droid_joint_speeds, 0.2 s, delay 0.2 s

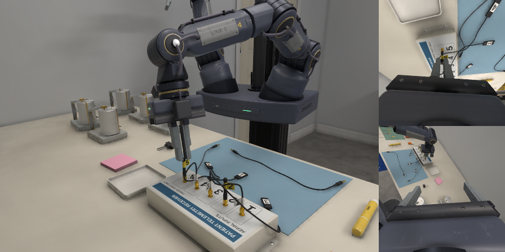R joints -19 -24 -7 107 1 52 121, 388 -205 471, 68 43 -59, 71 -58 40, 110. L joints -2 70 18 39 -53 77 86, 693 190 106, 11 24 -97, -90 43 1, 7. Torso joints 521. Camera 1085 552 346, -72 -62 -32, -65 76 -4

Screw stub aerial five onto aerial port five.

[0.00, 0.01, 0.00, 0.00, 0.00, 0.00, 0.00, 0.00, 0.33, -0.32, 0.33, 0.68, -0.18, -0.61, -1.70, 0.94, 0.000]
